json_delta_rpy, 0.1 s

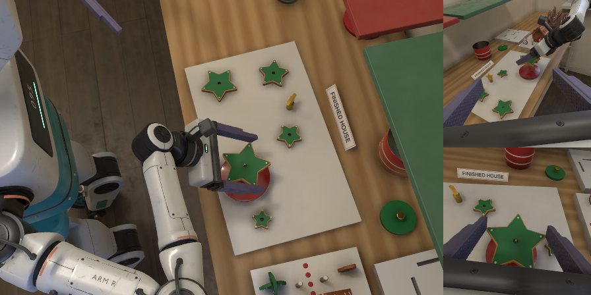R 511 -182 969, 72 -17 -67, -23 -97 0, 109. L 388 152 1158, 42 -81 -40, -88 -47 4, 128. Base. Camera 370 -495 1964, 8 35 -93, 94 -33 -4

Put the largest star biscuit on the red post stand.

{"right": {"position": {"x": -0.8, "y": -0.1, "z": -14.4}, "grip": 0.83}}
